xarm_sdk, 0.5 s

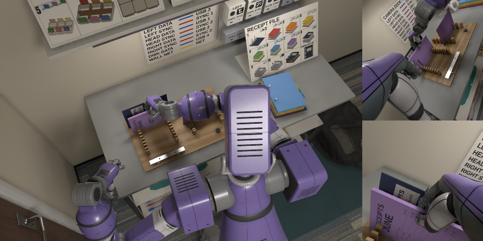R 575 226 148, 10 27 -96, 98 12 14, 3, tips 16 40 122, 23 58 124, 6 58 124, -10 41 59. L 240 420 301, 0 0 -100, -86 51 0, 96, tips 15 12 123, 21 -106 124, 4 -106 125, -13 -107 122. Base. Camera -169 252 1432, 45 -10 -89, -29 -96 -4
right.set_servo_cartesian([574.8, 226.4, 147.7, 171.7, -14.7, 99.3])
right.set_gripper_position(24)
right.move_thumb(15.5, 40.5, 122.4)
right.move_index(22.7, 58.5, 124.4)
right.move_middle(6.0, 57.9, 123.6)
right.move_ring(-9.9, 40.7, 59.0)
left.set_servo_cartesian([240.2, 420.3, 301.2, -179.9, 0.0, -120.4])
left.set_gripper_position(850)
left.move_thumb(15.1, 12.0, 123.1)
left.move_index(21.1, -105.7, 124.2)
left.move_middle(4.0, -106.2, 125.3)
left.move_ring(-12.5, -106.9, 121.5)
base.move(0.0, 0.0, 0.0)

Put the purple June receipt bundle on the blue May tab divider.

right.set_servo_cartesian([576.3, 226.3, 196.5, 177.8, -14.7, 97.2])
right.set_gripper_position(0)
right.move_thumb(18.2, 62.7, 112.6)
right.move_index(21.6, 46.5, 120.4)
right.move_middle(5.7, 47.0, 119.0)
right.move_ring(-9.9, 42.3, 56.1)
base.move(0.0, -0.1, 0.0)
